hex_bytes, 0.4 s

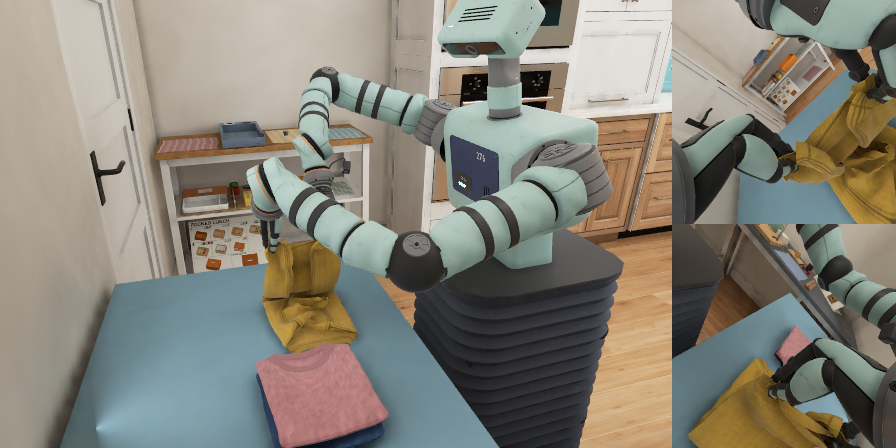R -18 409 900, -1 100 5, 27 5 -96, 1, tips 11 29 105, 18 41 105, 4 44 105. L -140 409 867, -2 100 5, 34 5 -94, 0, tips 12 -31 104, 18 -41 105, 3 -39 105. Base. Camera 588, -1 39 92, 100 2 0

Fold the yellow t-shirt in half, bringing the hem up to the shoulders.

7FF7F08027F7800800FFF8008008008008008008008008008007F08027F77FF800FFF8008008008008008008008008008007F3800
